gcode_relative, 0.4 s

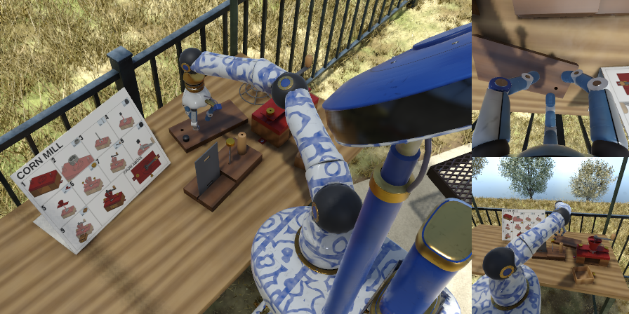R 658 -140 108, -1 -2 -100, 46 89 -2, 42, tips 0 -29 146, 25 14 146, -25 15 146. Base. Camera -157 588 1233, 42 -47 -77, -74 -67 0

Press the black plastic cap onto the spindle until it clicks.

G91 G1 X22.5 Y37.2 Z-33.0 A0.4 B0.0 C3.5 S41.7
